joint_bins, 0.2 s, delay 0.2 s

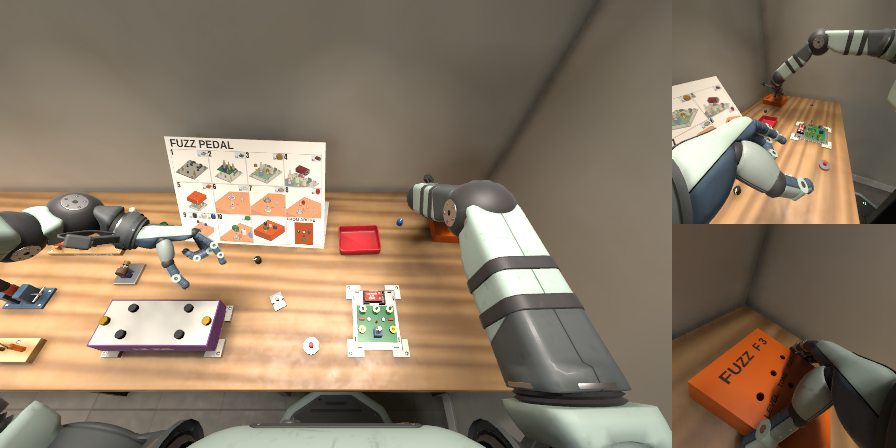R joints 99 -2 1 57 45 -19 79, 638 -354 27, 34 -6 -94, -9 -100 3, 81, tips 13 -24 95, 18 101 97, 4 101 98, -10 104 93. L joints 155 40 -22 112 -43 -58 -33, 349 239 233, -56 -50 -66, -66 75 -1, 38, tips 13 -5 105, 13 -74 105, 5 -37 62, -8 -34 55. Torso joints 739. Base. Head 0 52. Camera 130 1 645, 62 0 -79, 0 -100 0

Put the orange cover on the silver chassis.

141 127 138 164 134 146 143 255 128 128 128 128 128 128 128 128 128 128 128 128 128 128 128 128 128 128 128 119 128 128 128 128 128 128 128 128 128 128 128 128 128 128 128 128 128 128
